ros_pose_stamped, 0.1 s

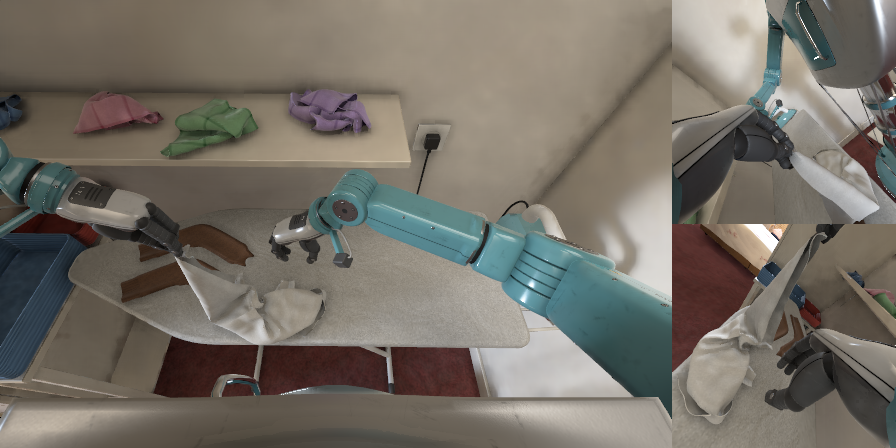R 398 79 1018, 0 1 -100, 20 98 1, 37, tips 15 21 125, 21 73 126, 4 73 125. L 327 254 1172, -1 -29 -96, 3 96 -29, 0, tips 15 -54 122, 21 -61 125, 5 -39 121. Base. Head 0 54. Camera 92 0 1563, 58 0 -81, 0 -100 0
right_pose: {position: {x: 0.3984, y: 0.0794, z: 1.0181}, orientation: {x: -0.100, y: -0.995, z: -0.003, w: 0.001}}
right_gripper: {position: 0.0370}
right_thumb: {thumb_x: 0.0148, thumb_y: 0.0209, thumb_z: 0.1246}
right_index: {index_x: 0.0211, index_y: 0.0728, index_z: 0.1256}
right_middle: {middle_x: 0.0039, middle_y: 0.0729, middle_z: 0.1252}
left_pose: {position: {x: 0.3275, y: 0.2541, z: 1.1717}, orientation: {x: -0.014, y: -0.989, z: 0.146, w: 0.000}}
left_gripper: {position: 0.0000}
left_thumb: {thumb_x: 0.0148, thumb_y: -0.0540, thumb_z: 0.1222}
left_index: {index_x: 0.0214, index_y: -0.0605, index_z: 0.1255}
left_middle: {middle_x: 0.0050, middle_y: -0.0394, middle_z: 0.1205}
base: {forward: 0.0000, left: 0.0000, turn_left: 0.000}
head: {pan: -0.001, tilt: 0.950}

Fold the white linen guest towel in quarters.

right_pose: {position: {x: 0.3983, y: 0.0794, z: 1.0007}, orientation: {x: -0.100, y: -0.995, z: -0.003, w: 0.001}}
right_gripper: {position: 0.0368}
right_thumb: {thumb_x: 0.0150, thumb_y: 0.0213, thumb_z: 0.1246}
right_index: {index_x: 0.0211, index_y: 0.0723, index_z: 0.1256}
right_middle: {middle_x: 0.0039, middle_y: 0.0724, middle_z: 0.1252}
left_pose: {position: {x: 0.3274, y: 0.2537, z: 1.1724}, orientation: {x: -0.015, y: -0.989, z: 0.147, w: 0.001}}
left_thumb: {thumb_x: 0.0190, thumb_y: -0.0771, thumb_z: 0.1095}
left_index: {index_x: 0.0198, index_y: -0.0398, index_z: 0.1165}
left_middle: {middle_x: 0.0050, middle_y: -0.0371, middle_z: 0.1194}
base: {forward: 0.0000, left: 0.0002, turn_left: 0.000}
